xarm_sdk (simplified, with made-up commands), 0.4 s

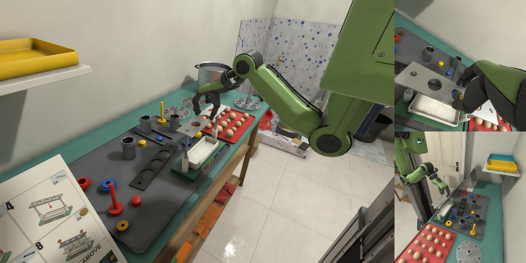R 427 -172 205, 2 1 -100, 100 -7 2, 40, tips 14 25 125, 24 77 126, 7 82 125, -10 43 56. Base. Camera 122 386 545, 43 -72 -55, -83 -55 7
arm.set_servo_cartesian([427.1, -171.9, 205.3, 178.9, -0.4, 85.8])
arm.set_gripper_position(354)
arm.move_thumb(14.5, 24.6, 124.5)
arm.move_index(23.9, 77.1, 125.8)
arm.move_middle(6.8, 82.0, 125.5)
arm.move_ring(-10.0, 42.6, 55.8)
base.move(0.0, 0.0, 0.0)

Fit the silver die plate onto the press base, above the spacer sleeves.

arm.set_servo_cartesian([426.5, -171.4, 195.3, 178.8, -0.5, 85.7])
arm.set_gripper_position(226)
arm.move_thumb(20.0, 65.6, 105.8)
arm.move_index(21.5, 53.9, 119.8)
arm.move_middle(5.5, 59.8, 118.5)
arm.move_ring(-10.0, 42.2, 55.9)
base.move(-0.1, 0.0, 0.0)
